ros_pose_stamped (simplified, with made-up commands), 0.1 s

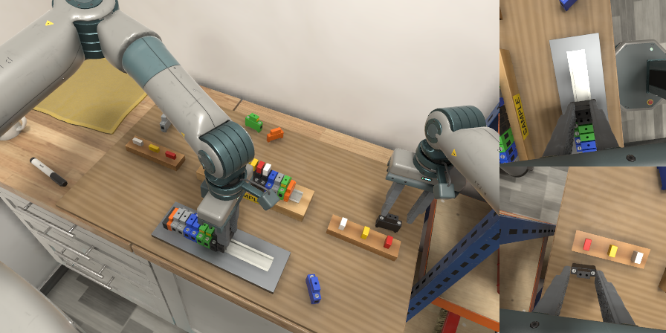R 660 -356 90, 0 0 -100, -18 98 0, 44. L 429 -58 85, 0 0 -100, -100 -8 0, 25. Base. Camera 120 -258 748, 57 29 -77, 49 -87 4
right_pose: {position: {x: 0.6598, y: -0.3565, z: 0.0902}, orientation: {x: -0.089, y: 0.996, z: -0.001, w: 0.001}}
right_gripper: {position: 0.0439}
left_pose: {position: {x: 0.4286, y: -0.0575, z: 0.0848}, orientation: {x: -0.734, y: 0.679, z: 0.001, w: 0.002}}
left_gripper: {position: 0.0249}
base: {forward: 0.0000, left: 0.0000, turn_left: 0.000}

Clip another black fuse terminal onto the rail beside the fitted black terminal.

right_pose: {position: {x: 0.6598, y: -0.3564, z: 0.0902}, orientation: {x: -0.089, y: 0.996, z: 0.000, w: 0.001}}
left_pose: {position: {x: 0.4285, y: -0.0564, z: 0.0779}, orientation: {x: -0.731, y: 0.683, z: 0.001, w: 0.002}}
left_gripper: {position: 0.0002}
base: {forward: 0.0001, left: 0.0001, turn_left: 0.000}
